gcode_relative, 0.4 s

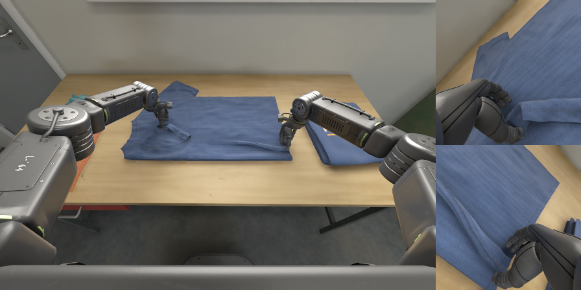R 554 -268 838, -52 0 -86, 86 -1 -52, 47, tips 12 10 105, 18 69 105, 3 69 105, -10 69 102, -23 71 92. L 668 235 838, -25 0 -97, -97 0 25, 46, tips 12 -10 105, 18 -69 105, 3 -69 106, -10 -69 102, -24 -71 92. Base. Head 0 54. Camera 128 0 1429, 58 0 -82, 0 -100 0

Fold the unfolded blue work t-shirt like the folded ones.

T1 G91 G1 X0.4 Y0.0 Z0.2 A0.0 B-0.3 C0.0 S46.6
T2 G91 G1 X1.5 Y0.1 Z-0.1 A0.0 B-0.3 C0.0 S46.4
